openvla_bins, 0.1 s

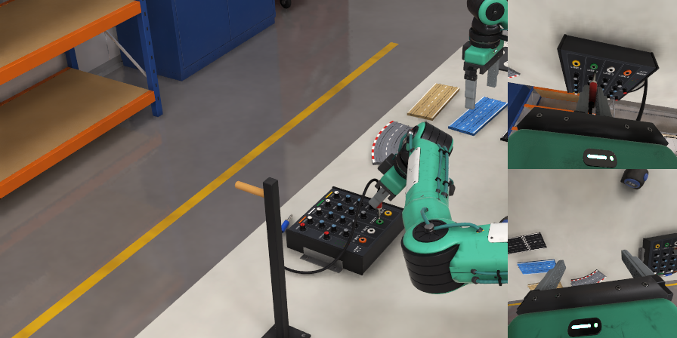R 513 -174 1900, 8 84 53, -58 47 -66, 110. L 268 66 1826, -39 55 74, -58 47 -66, 13. Camera 1162, -8 -84 -53

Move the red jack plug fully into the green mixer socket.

128 128 128 128 128 128 255 128 128 129 128 128 128 0
